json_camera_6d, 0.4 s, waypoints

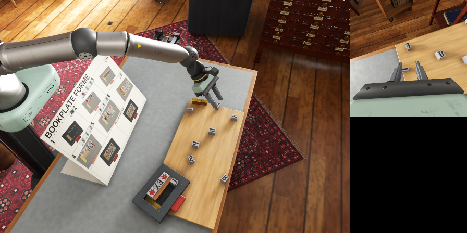R 171 -63 1100, 55 72 43, -55 70 -45, 35. Base. Camera 927, -3 -59 -80
{"arm": {"position": [0.171, -0.063, 1.100], "rotation": [0.624, -0.014, -0.781, -0.553, 0.698, -0.454], "gripper": 0.035}, "base": [0.000, 0.000, 0.000]}

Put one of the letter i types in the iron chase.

{"arm": {"position": [0.180, -0.067, 1.118], "rotation": [0.636, -0.074, -0.768, -0.517, 0.698, -0.495], "gripper": 0.035}, "base": [0.000, 0.001, 0.000]}
